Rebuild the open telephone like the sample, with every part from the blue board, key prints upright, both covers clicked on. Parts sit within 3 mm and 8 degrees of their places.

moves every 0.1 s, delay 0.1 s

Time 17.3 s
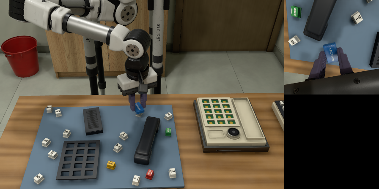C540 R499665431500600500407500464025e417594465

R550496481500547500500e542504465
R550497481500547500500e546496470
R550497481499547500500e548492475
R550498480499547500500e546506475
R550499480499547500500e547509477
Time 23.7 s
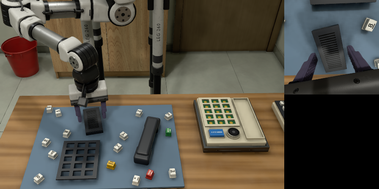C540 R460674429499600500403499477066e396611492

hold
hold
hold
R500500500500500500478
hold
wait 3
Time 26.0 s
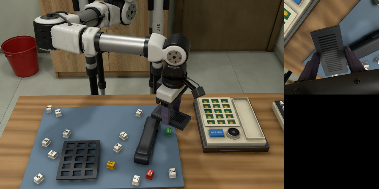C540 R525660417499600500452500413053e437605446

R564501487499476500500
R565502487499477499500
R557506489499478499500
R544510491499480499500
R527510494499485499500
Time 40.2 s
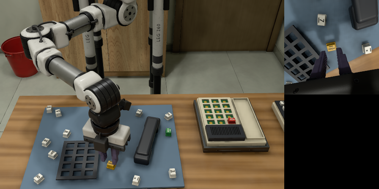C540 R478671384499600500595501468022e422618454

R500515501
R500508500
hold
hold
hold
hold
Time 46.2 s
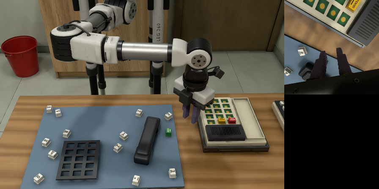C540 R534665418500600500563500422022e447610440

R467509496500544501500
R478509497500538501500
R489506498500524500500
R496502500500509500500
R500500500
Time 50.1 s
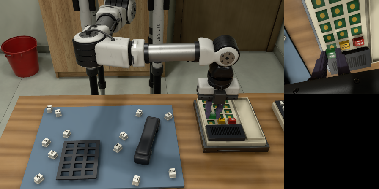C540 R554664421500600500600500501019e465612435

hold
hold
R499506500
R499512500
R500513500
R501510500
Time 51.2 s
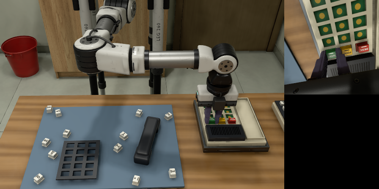C540 R554670421500600500600500502019e465616434

hold
R500501500500500500510
R500501500500500500503
hold
hold
hold
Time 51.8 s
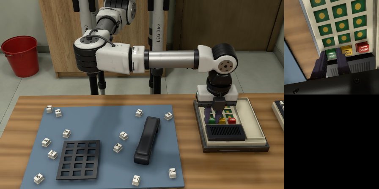C540 R554670421499600500600501502026e465616434

hold
hold
R500500500
hold
hold
R499486500
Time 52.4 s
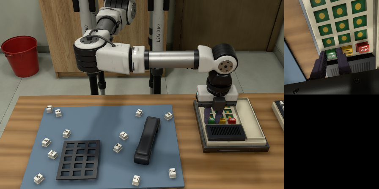C540 R554670421500600500600500502022e465616434

R495473499
R475475496500506500500
R453488493500512500500
R441497491500516500500
R439500491500517500500
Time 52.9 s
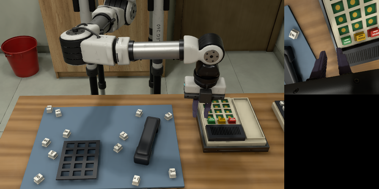C540 R541662419500600499600500491022e456611437

R440503491501518500500
R440504491501518500500
R440505491501519501500e455506526
R440506491500519501500
R441508491500518501500
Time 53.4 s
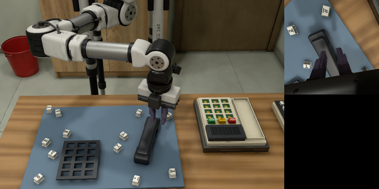C540 R509663415500600500591500459022e429613449

R442510492500518500500
R454511494500517500500
R468512495500514501500
R484508497500508501500
R494503499
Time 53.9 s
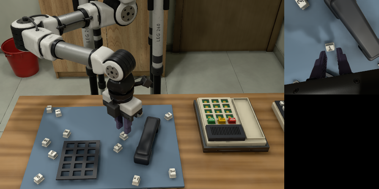C540 R485669411500600500575500434022e413616463

hold
hold
R503506502501500500510
R504513504
R503517503500500500500
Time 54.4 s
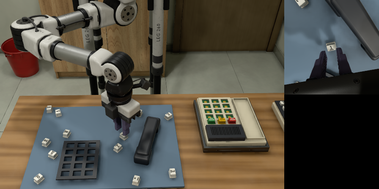C540 R485671412500600501575501433022e412617464

R501516501
R500511500
hold
hold
hold
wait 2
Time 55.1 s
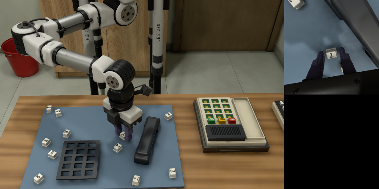C540 R486676412500600500575501433032e412620463

R500500500500500500483
hold
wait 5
R500500500500500500496
R500492500
R501478500
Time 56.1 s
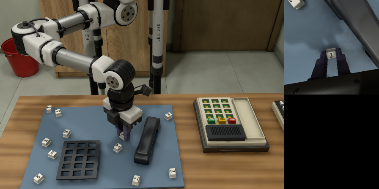C540 R486676412500600500575501433019e412620463

R513468503500509500500
R533465507500524500500
R551470510500537500500
R559479511500543500500e537482470
R562487512500547500500
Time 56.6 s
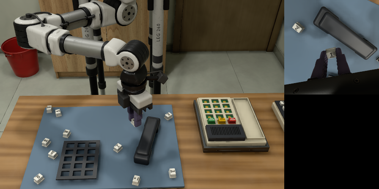C540 R498662415499600500551500414019e419610457

R564491512500549500500
R564494512500551500500
R564497512500552499500
R564499512499553499500
R564501513499552500500
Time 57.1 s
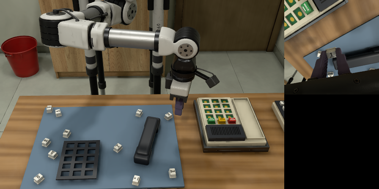C540 R531657421499600500465500406019e444601443

R564504512500550500500
R563508512500549499500
R555512511499546499500
R541516508499543500500
R524514504499532499500
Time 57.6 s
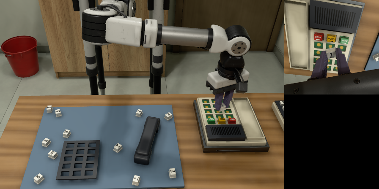C540 R564660427499600500405499469019e475596437

R509508501500516499500
hold
hold
R500500500
R500503500
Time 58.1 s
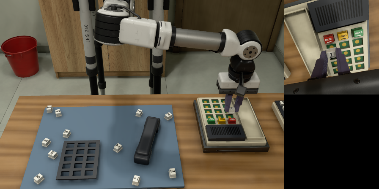C540 R570664428500600500400500498019e481596437

R500509500
R499512499
R500511499
R500508500
R500507500
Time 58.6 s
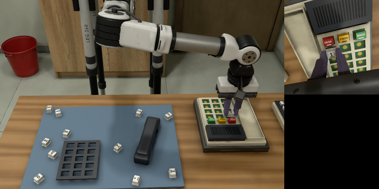C540 R570668428500600500400500498019e481598436

R500505500
hold
hold
R500501500500500500510
R500501500500500500503
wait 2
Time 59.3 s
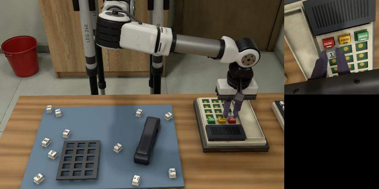C540 R570670428500600500400500498019e481599436

hold
hold
hold
hold
R499486500
R495473501500498500500
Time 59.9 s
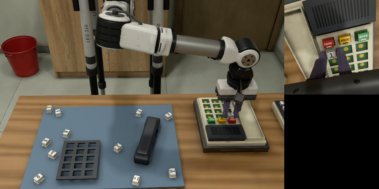C540 R570670428500600500400500498022e481599436

R473475504500491500500e472492503
R450487507500482500500e450496505
R437497508500476500500
R436500509501473500500
R436503509501472501500
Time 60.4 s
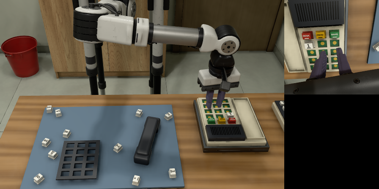C540 R552662430500600499403500476022e463595439

R435504509501471501500
R435505509500470500500
R435507509500470500500
R436509509501471501500
R439510509501472501500
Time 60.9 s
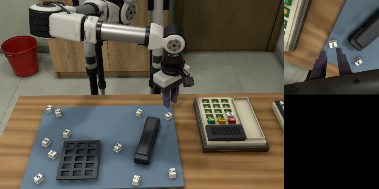C540 R519664435500600499428500430022e430599451

R450512507500474500500
R464513505500477500500
R481509503501486501500
hold
hold
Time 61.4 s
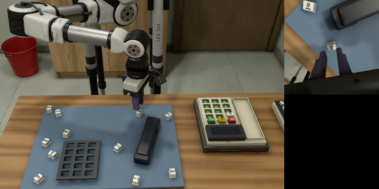C540 R496669439500600500463500407022e411606467

R500500500
R500501500500500500510
R502506499
R505512498e502509494
R504517498
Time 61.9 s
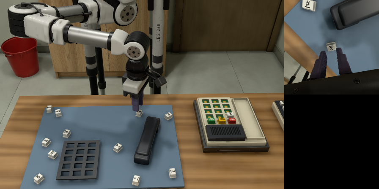C540 R497671439499600501463500407022e411606466

R502517499
R500511500
hold
hold
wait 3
R500500500500500500483
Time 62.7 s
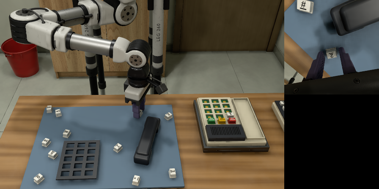C540 R497676438499600501463500407032e412610464

hold
hold
hold
hold
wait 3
R502493499500500500496
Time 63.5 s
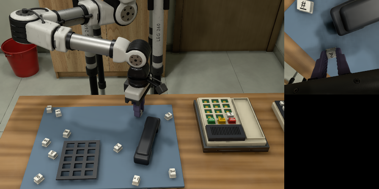C540 R497676438499600501463500407019e412610464

R504481499
R516475497500492500500
R535480495500477500500
R550487492500464500500
R555490491500457500500
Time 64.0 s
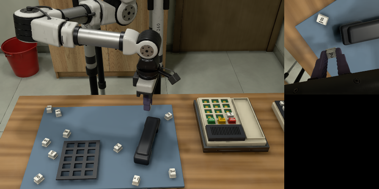C540 R508668437499600501484500401019e418606459

R555491492500454499500
R555492492500452499500
R555494491499450499500
R555495491499450499500
R555497492500451499500
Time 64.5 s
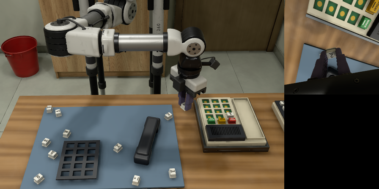C540 R537663432499600500565501424019e445607441

R555498492500453500500
R548501492499455500500
R537505494499458499500
R522506496500469499500
R509503498500485500500
